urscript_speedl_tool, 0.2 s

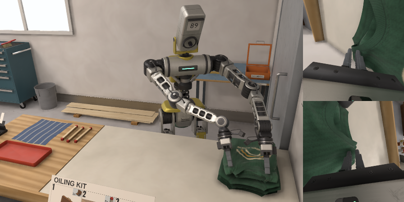R 352 820 1068, 9 77 -63, -31 -58 -76, 12. L 507 820 1007, -5 81 -59, 30 57 76, 12. Base. Camera 1729, -2 40 92, 100 4 0

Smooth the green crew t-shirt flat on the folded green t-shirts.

speedl(in_tool([-0.001, -0.003, 0.002, 0.00, 0.00, 0.00]), a=5) # right
rq_move(227) # right
speedl(in_tool([0.001, 0.006, 0.008, 0.00, 0.00, 0.00]), a=5) # left
rq_move(227) # left
set_base([0.000, 0.000, 0.00])
